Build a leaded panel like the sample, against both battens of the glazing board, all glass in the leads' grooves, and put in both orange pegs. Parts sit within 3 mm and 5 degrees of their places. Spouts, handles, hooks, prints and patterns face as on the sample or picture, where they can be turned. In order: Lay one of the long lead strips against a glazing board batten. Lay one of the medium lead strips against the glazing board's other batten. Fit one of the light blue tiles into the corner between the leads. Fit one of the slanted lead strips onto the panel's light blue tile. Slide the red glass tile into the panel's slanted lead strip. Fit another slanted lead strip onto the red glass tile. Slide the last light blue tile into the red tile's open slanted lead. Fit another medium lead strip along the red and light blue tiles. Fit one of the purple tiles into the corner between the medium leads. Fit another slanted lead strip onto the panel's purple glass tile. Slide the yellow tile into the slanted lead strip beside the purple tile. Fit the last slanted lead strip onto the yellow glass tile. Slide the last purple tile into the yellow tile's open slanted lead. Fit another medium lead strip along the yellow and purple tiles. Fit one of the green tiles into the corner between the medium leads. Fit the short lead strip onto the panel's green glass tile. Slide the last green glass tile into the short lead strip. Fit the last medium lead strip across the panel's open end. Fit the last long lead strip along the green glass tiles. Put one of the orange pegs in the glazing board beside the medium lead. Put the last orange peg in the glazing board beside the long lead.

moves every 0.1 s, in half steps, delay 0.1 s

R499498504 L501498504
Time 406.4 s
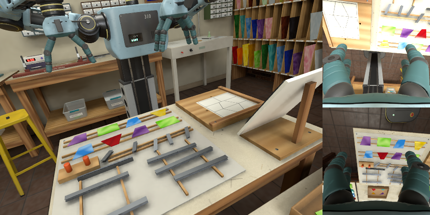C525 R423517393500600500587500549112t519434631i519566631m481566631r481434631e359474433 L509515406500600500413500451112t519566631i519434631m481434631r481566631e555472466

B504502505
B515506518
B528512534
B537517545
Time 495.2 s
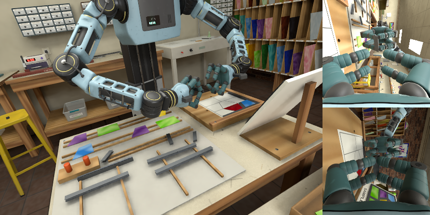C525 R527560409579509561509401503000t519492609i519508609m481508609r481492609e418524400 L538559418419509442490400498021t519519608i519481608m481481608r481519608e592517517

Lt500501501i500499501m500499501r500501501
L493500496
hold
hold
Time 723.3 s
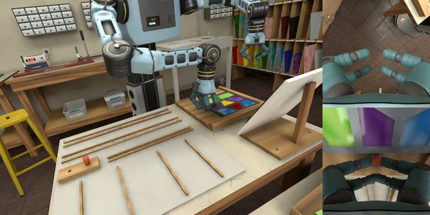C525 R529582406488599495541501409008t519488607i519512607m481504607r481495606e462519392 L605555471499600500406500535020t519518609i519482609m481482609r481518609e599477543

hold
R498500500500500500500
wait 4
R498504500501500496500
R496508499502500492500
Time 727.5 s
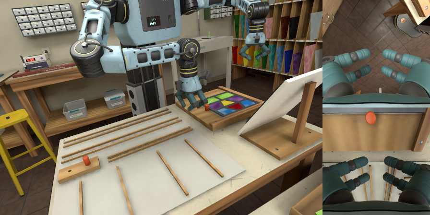C525 R517575398500600499542499409026t519479609i519521609m481521609r481480609e441515386 L605555470499600500406499535020t519518609i519482609m481482609r481518609e599477543

R342492404
R340494402
R340496402
R342498404
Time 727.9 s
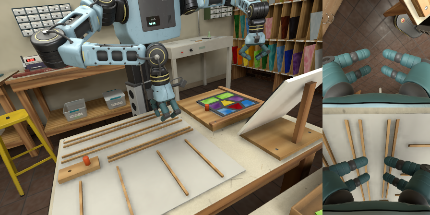C525 R490574381500600500542499409026t519479609i519521609m481521609r481480609e417504386 L605555470499600500406499535020t519518609i519482609m481482609r481518609e599477543

R342498404
R340500402
R340502402502500500500
R340504402
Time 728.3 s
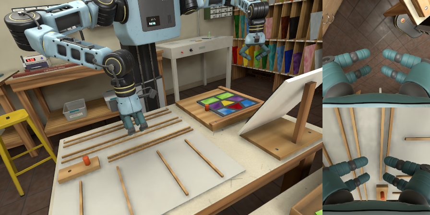C525 R465574366500600500542500409026t519479609i519521609m481521609r481480609e400491392 L605555470499600500406499535020t519518609i519482609m481482609r481518609e599477543

R344506405
R358506414
R375506423498500502500
R404504442
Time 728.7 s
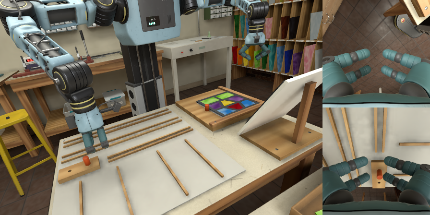C525 R441575351501600501542501409026t519479609i519521609m481521609r481480609e394482397 L605555470500600500406500535020t519518609i519482609m481482609r481518609e599477543

R431504459
R460500477
R480500490
hold
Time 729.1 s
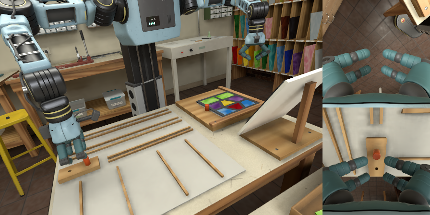C525 R430576345500600501542501409026t519479609i519521609m481521609r481480609e393480398 L605555470500600500406500535020t519518609i519482609m481482609r481518609e599477543

hold
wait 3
R501498504
R503498505
hold
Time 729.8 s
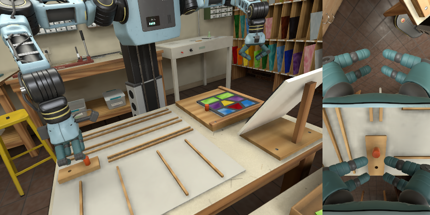C525 R429576344500600500542500409026t519479609i519521609m481521609r481480609e393480398 L605555470500600500406500535020t519518609i519482609m481482609r481518609e599477543

hold
hold
hold
R498506502
R498514502498500500500
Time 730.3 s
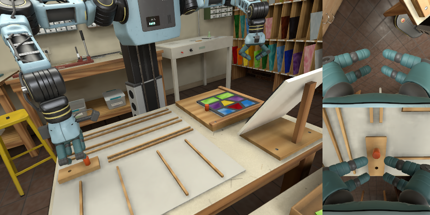C525 R430576345500600500542500409026t519479609i519521609m481521609r481480609e393480398 L605555470500600500406500535020t519518609i519482609m481482609r481518609e599477543

R498524502
R500528502
R500528502
R500524502
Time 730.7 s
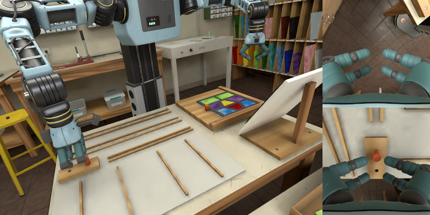C525 R430579345500600500542500409026t519479609i519521609m481521609r481480609e393481397 L605555470500600500406500535020t519518609i519482609m481482609r481518609e599477543

hold
R500508502
R500502502
hold
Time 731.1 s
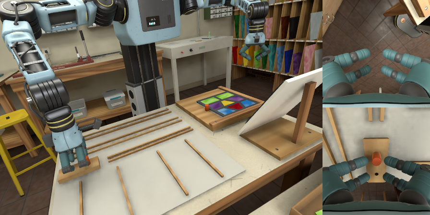C525 R429582344500600500542500409026t519479609i519521609m481521609r481480609e394483397 L605555470500600500406500535020t519518609i519482609m481482609r481518609e599477543

hold
Rt500505500i500495500m500495500r500505500
hold
Ri500495500m500495500r500505500
Rt500505500i500495500m500495500r500505500
Rt500505500i500495500m500495500r500505500
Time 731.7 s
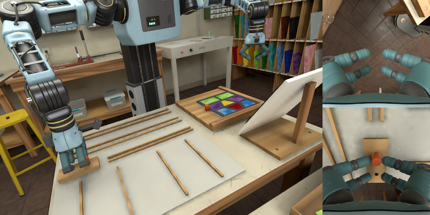C525 R429582344500600500542500409017t519483609i519517609m481516609r481484609e394483397 L605555470500600500406500535020t519518609i519482609m481482609r481518609e599477543

Ri500495500m500495500r500505500
Rt500499500i500500499m500495500r500505500
Ri500501499m500495500r500505500
Rm500495500r500505500
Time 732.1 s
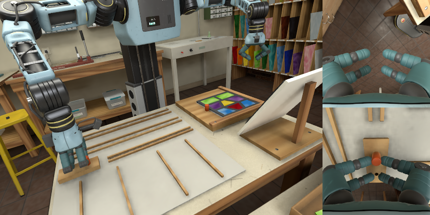C525 R429582345500600500542500409012t519486609i519514610m481511609r481489609e394483397 L605555470500600500406500535020t519518609i519482609m481482609r481518609e599477543

Rm500495500r500505500
Rt500503498i500495497m500497497r500503497
Rt500509494i500486490m500489490r500511490
Rt500514489i500479482m500483482r500517482
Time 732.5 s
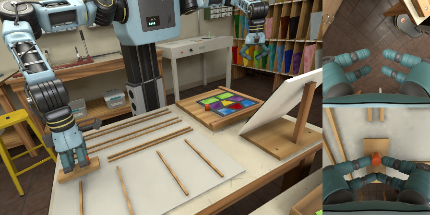C525 R429582344500600500542500409014t519485609i519515609m481507609r481493609e394483397 L605555470500600500406500535020t519518609i519482609m481482609r481518609e599477543

hold
Rt500513490i500481484m500484484r500516484
Rm500483484
Rt500513490i500481483r500517484
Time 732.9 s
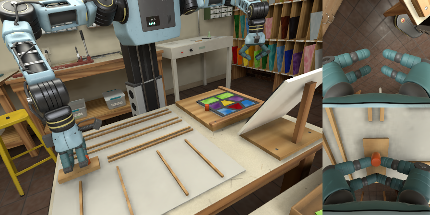C525 R429582344500600500542500409009t519487607i519512607m481505606r481495606e394483397 L605555470500600500406500535020t519518609i519482609m481482609r481518609e599477543

hold
Ri500480482m500483483r500517483
Rt500514489m500482482
Ri500480481r500518482
R500496502
R500484502
R501468506
